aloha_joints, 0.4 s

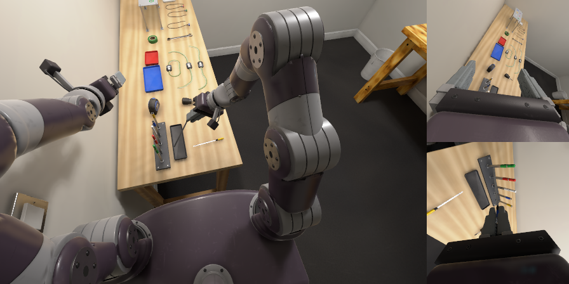R joints -3 24 16 115 -97 -39 115, 447 -29 237, 22 63 -74, 3 76 65, 7. L joints 1 -15 19 131 -3 -15 -158, 472 195 416, 86 1 -51, 18 -94 29, 94. Torso joints 767. Camera 6 -14 825, 48 -11 -87, -22 -98 0
[0.020, -0.265, 0.340, 2.287, -0.046, -0.255, -2.759, 1.00, -0.053, 0.415, 0.284, 2.013, -1.695, -0.676, 2.015, 0.08, 0.767]

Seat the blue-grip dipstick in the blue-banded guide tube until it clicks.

[0.021, -0.264, 0.340, 2.287, -0.052, -0.255, -2.754, 1.00, -0.244, 0.436, 0.248, 1.815, -1.795, -0.612, 1.616, 0.05, 0.767]
